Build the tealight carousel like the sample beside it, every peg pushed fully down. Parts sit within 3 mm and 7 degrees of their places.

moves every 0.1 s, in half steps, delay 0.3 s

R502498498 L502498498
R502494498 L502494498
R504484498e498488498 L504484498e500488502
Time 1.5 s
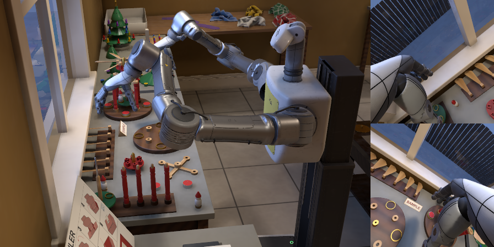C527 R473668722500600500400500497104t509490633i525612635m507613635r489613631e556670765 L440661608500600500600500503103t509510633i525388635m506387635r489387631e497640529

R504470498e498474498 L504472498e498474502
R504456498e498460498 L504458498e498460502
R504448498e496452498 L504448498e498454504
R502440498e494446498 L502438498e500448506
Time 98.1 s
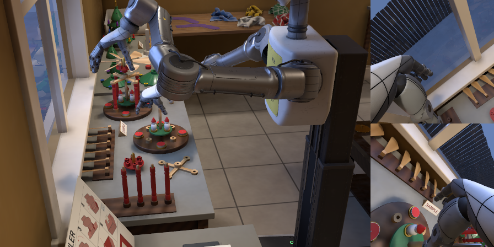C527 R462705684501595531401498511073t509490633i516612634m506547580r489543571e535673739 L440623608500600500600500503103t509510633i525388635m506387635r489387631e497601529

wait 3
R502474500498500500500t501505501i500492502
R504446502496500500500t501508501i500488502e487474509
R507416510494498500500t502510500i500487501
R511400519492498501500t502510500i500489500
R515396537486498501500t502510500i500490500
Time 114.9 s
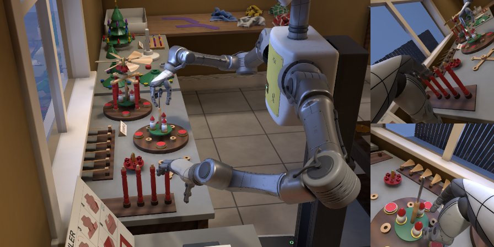C527 R473704707510595471405500468020t514525634i516577636m507547580r489543571e574676754 L492702547472591531560542432103t509510633i525388635m506387635r489387631e584639461

Rt496474501i505527501m497530547
Rt496472498i506525499m498554547
Rt497479497i507519497m501555529 L502498500
Rm503538508
Rm502518501
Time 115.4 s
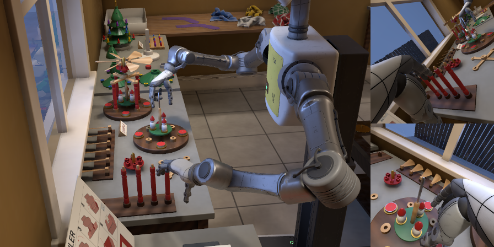C527 R473704707510595471405500468058t511505636i520599638m505561619r489543571e574676754 L492702547472591531560542432103t509510633i525388635m506387635r489387631e584639461

hold
R502496500t501504501i500499501m500498500
R500476494500498500500t501508501i500495501m500492500
R497454484500494500500t502510501i500492501m500489500
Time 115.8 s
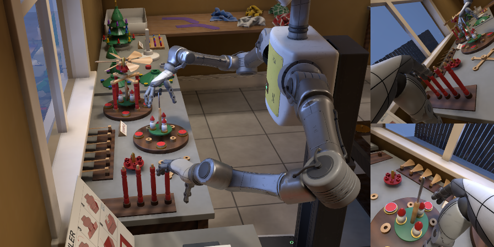C527 R473704707510595471405500468104t509490633i525612635m507611636r489543571e574676754 L492702547472591531560542432103t509510633i525388635m506387635r489387631e584639461

R493438458502488502500t502510500i501492500m500489500
R487436433504480502500t502510500i501497498m500489500
R482444411506476504500t502510500m500490500
R479456401506474504500t502510500i500497499m500490500
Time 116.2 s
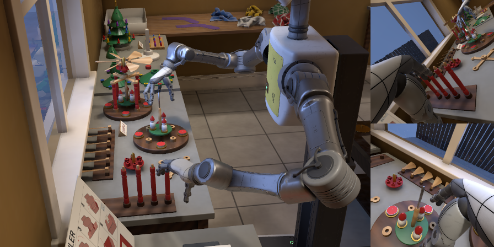C527 R472698705511595472406500466087t510499634i525602638m507602636r489543571e572674755 L492702547472591531560542432103t509510633i525388635m506387635r489387631e584639461

R481470393506472504500t502510500i500493500m500489500
R481478393504470504500t502510500i500490500m500489500e409506454
R478486391504470504500t502509500i500490500m500489500e410512444
R478490391504472506500t501509500i500490500m500494500
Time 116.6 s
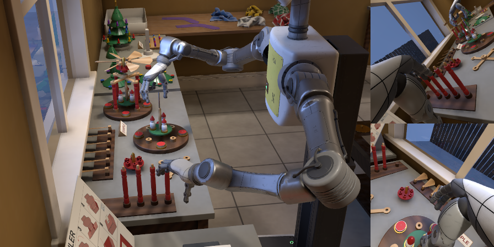C527 R469688687513597478413500450065t512512634i526598636m507589636r489543571e557671753 L492702547472591531560542432103t509510633i525388635m506387635r489387631e584639461

R478494389504472506500t501508500i500489500m500494500
R480496389504472506500t500502500i500489500
R480500391504472506500t500502500i500494500
R480502391503472508500t500502500i500495500
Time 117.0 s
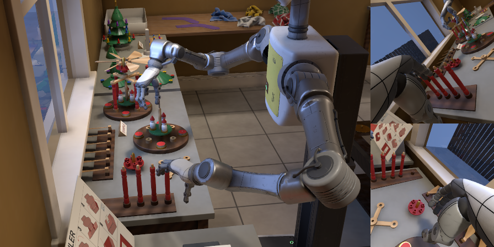C527 R464686665514598485425501433042t514523634i526585636m507577636r489543571e539672743 L492702547472591531560542432103t509510633i525388635m506387635r489387631e584639461

R481504393503472508500i500498499m500498499
R481504393503474508500t500507498i499496499m500496498r500500498
R479506393503474508500t500501500i500499500m500499500r500500501
R481508393502472506500i500499500m500502500r500500501
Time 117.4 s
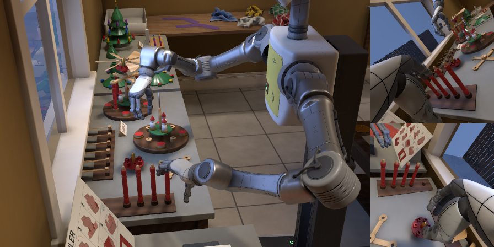C527 R459686642513599491440501420032t515527634i526576636m507574636r489543571e523672728 L492702547472591531560542432103t509510633i525388635m506387635r489387631e584639460

R481508393502472506500m500502501r500500501
R481510393501472508500
R481512395501472510500
R481512395501472508500
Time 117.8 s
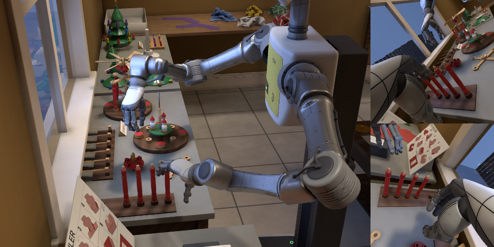C527 R455688620510599497458501409029t515528634i525574635m507573635r489543572e511670711 L492702546472591531560542432103t509510633i525388635m506387635r489387631e584639460

R479512395501472508500
R479514395499474508500
R481518399499476508500
R482518407499480508500
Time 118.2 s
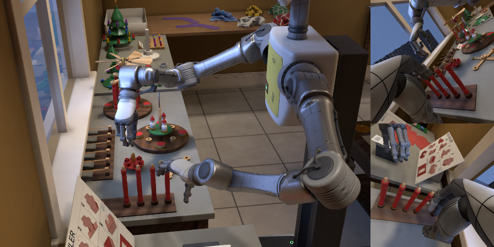C527 R451691598506600500477501403029t515528634i525573635m507573635r489543571e502666693 L492702546472591531560542432103t509510633i525388635m506387635r489387631e584639460

R487520429498486506500
R491520455
R497514480498498502500
hold
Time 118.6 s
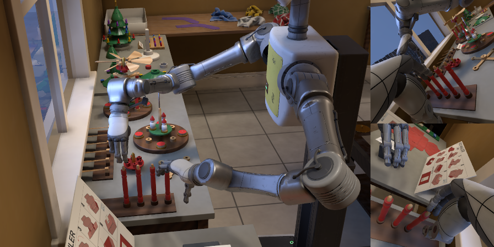C527 R446695577501600501493501400029t515528634i525573635m507573635r489543571e497661672 L492702546472591531560542432103t509510633i525388635m506387635r489387631e584639461

hold
hold
hold
hold
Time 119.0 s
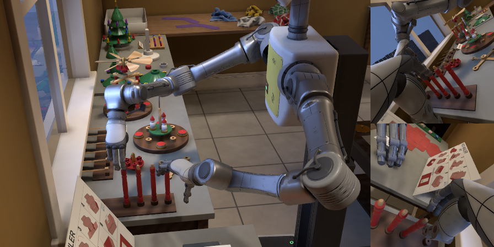C527 R445697572500600501495501400029t515528634i525573635m507573635r489543571e497660665 L492702547472591531560542432103t509510633i525388635m506387635r489387631e584639461

hold
R502498504
hold
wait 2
R504514502
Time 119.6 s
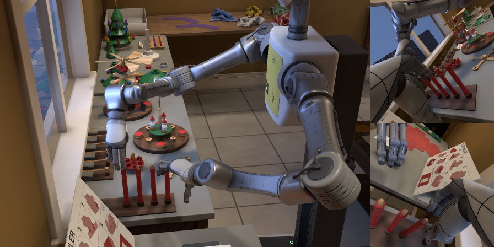C527 R445697573500600500495500400029t515528634i525573635m507573635r489543571e497661666 L492702546472591531560542432103t509510633i525388635m506387635r489387631e584639461

R504532502
R504546502
R504550502498500500500
R504548504
R502540504
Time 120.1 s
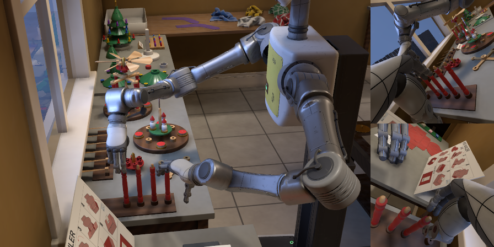C527 R445702573500600500495500400029t515528634i525573635m507573635r489543571e498662666 L492702546472591531560542432103t509510633i525388635m506387635r489387631e584639461

R502532502
R502524502
R504512502
hold
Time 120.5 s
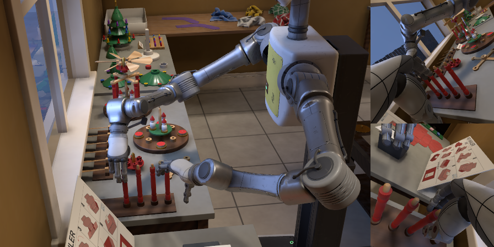C527 R446711573500600500495500400029t515528634i525573635m507573635r489543571e500667665 L492702546472591531560542432103t509510633i525388635m506387635r489387631e584639461

R502498502
hold
Rt500502500m500498500
Rt501505500i500497501m500495500
Rt501505500m500495500
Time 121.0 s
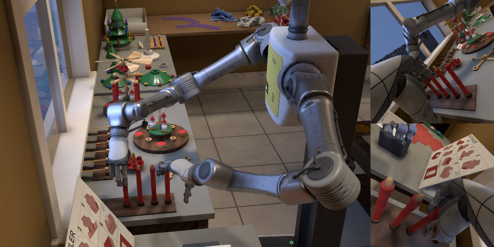C527 R446714573500600500495500400029t515528634i525573635m507573635r489543571e501668665 L492702546472591531560542432103t509510633i525388635m506387635r489387631e584639461

Rt501504500i500496500m500495500
Rt501504500i500494500m500495500
Rt501504500i500494500m500495500
Rt501504500i500494500m500494500
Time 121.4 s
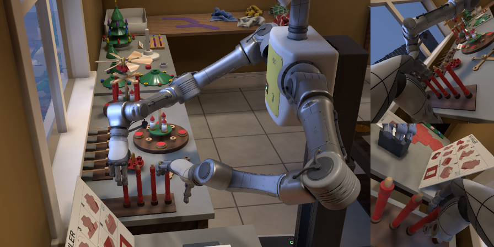C527 R446714573500600500495500400021t516533634i525571636m507569636r489543571e501668664 L492702546472591531560542432103t509510633i525388635m506387635r489387631e584639461

Rt500501500i500494499m500494499
Rt500502499i500498499m500499499
Rt501507498i499498499m500499498r500500499
Rt501513496i499497499m500497498r500500497
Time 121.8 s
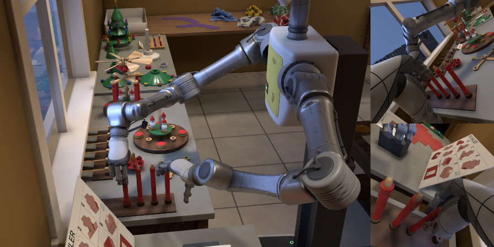C527 R446714573500600500495500400012t516535635i526565636m507563636r489543571e501668664 L492702546472591531560542432103t509510633i525388635m506387635r489387631e584639461

Rt501513496i499495498m500495498r500500497
R502496502t501511497i499494498r500500497
R502488502t501510497i499493498r500500497
R502478502t501510497r500500497
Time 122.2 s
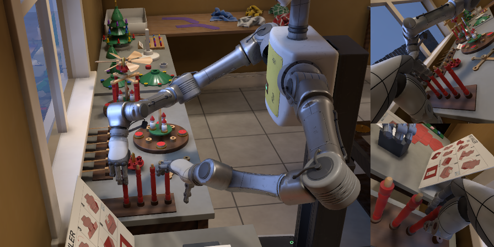C527 R446714573500600500495500400011t516537634i526565636m507563635r489543569e501668664 L492702546472591531560542432103t509510633i525388635m506387635r489387631e584639461

R502472502t501510497i499494498r500500497
R504474502
R502484502t501510497r500501497
R502492504
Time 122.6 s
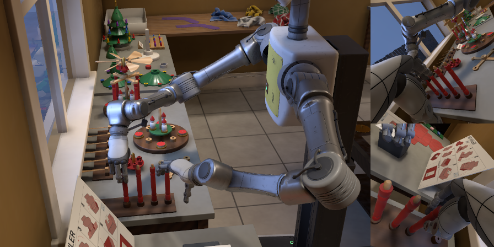C527 R446712573500600500495500400010t516537634i526564636m507563635r489543566e501667665 L492702546472591531560542432103t509510633i525388635m506387635r489387631e584639461

hold
Rt501510497r500501498
R502498502
hold
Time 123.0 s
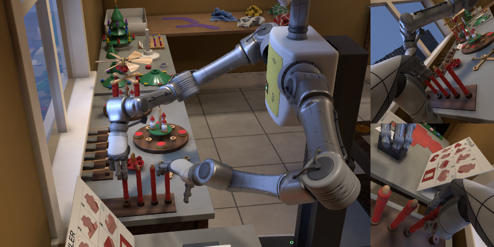C527 R446709573500600500495500400010t516537634i526564635m507563635r489544562e500666665 L492702546472591531560542432103t509510633i525388635m506387635r489387631e584639461

R502496504t501510497r500502499
R505484520
R507472540
R509468570
R512474591
R513480607
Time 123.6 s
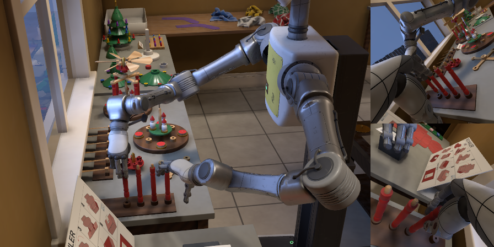C527 R446707575500600500495500400010t516537634i526564635m507563635r489547560e500666666 L492702546472591532560542432103t509510633i525388635m506387635r489387631e584639461

R516484611
R516490611
R514492611
R514494611
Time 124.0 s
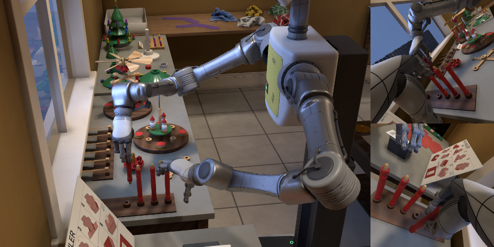C527 R448702593499600499495499400010t516537634i526564635m507563635r489547560e501668682 L492702547472591532560542432103t509510633i525388635m506387635r489387631e584639461

R514494613
R516496613500500498500
R516498613
R514498613
